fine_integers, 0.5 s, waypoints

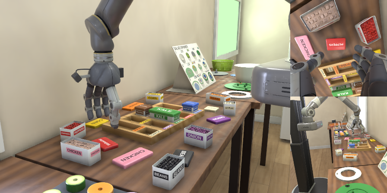R 577 254 954, 2 0 -100, 97 -23 2, 91, tips 0 -58 176, 30 56 178, 0 56 178, -30 56 178. Base. Camera -97 770 1220, 67 -70 -24, -72 -69 -2
57675,25383,95351,24500,19430,209,9094,0,-5819,17574,3034,5598,17785,0,5605,17788,-3034,5565,17831,0,0,0

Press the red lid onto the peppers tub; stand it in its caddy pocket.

56982,27198,94077,23610,20471,179,9175,0,-5867,17573,3034,5642,17769,0,5645,17788,-3034,5603,17831,0,0,0
